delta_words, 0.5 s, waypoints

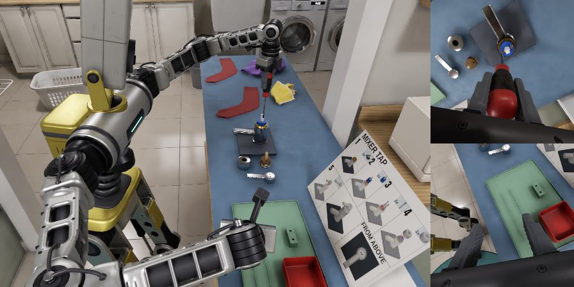R 76 606 456, 13 71 69, 98 -1 -18, 55. L 200 579 1118, 0 100 0, 65 0 76, 29. Base. Camera 882, 0 62 79, 100 0 0

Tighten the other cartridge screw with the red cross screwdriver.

R right 0 tipaway 0 L left 1 down 14 away 1 ccw 1 close 10 B499500500
